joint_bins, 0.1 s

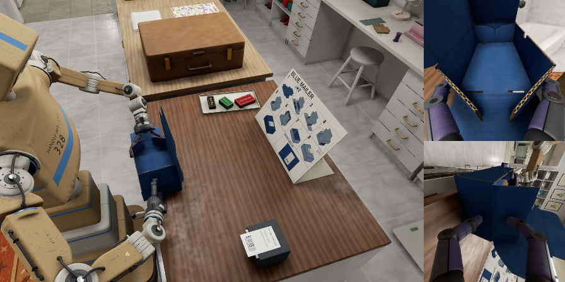R joints 60 65 -96 103 -7 31 46, 373 -172 943, 20 92 -33, -2 34 94, 43, tips 0 -30 145, 0 29 146. L joints 29 34 -41 87 -56 14 115, 374 66 888, 8 -92 -38, -100 -8 0, 126, tips 0 85 138, 0 -82 140. Torso joints 536. Base. Camera 395 -788 1865, 19 64 -75, 96 -28 1

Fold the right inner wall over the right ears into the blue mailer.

134 127 127 134 119 116 127 103 128 128 128 128 129 128 128 128 128 128 128 128 128 255 128 135 125 128 115 124 128 128 128 128
